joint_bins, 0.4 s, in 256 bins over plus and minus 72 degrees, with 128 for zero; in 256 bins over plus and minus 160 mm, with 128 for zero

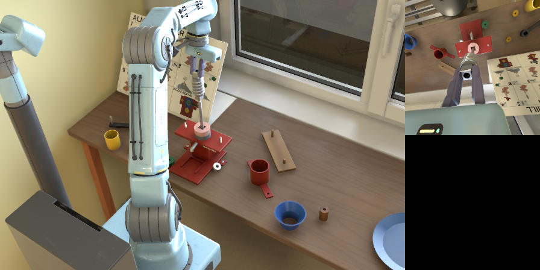R joints -34 29 -19 82 -19 103 -20, 515 197 358, -26 0 -97, -1 100 0, 18. Torso joints 497. Camera -475 -620 1295, 56 46 -68, 58 -81 -7

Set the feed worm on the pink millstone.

128 130 128 132 132 120 130 2 128
